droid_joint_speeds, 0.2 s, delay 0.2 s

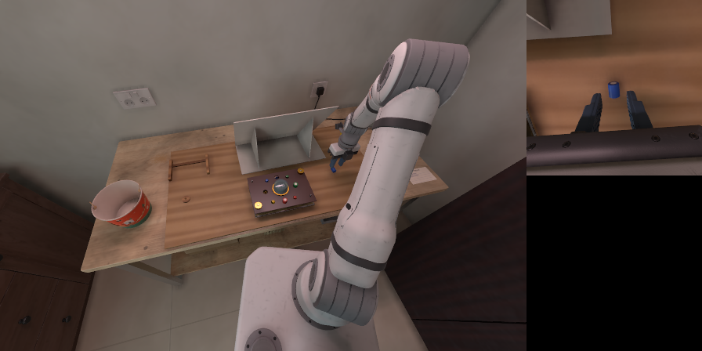R joints 14 38 107 0 35 -35, 566 -125 880, 0 0 -100, 35 -94 0, 33. Torso joints 521. Base. Head 5 54. Camera -3 156 1543, 58 5 -81, 8 -100 0

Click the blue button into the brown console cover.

[0.00, 0.05, 0.00, 0.00, -0.05, 0.00, 0.70, -0.001, 0.000, 0.000, 0.00, 0.00, 0.00]
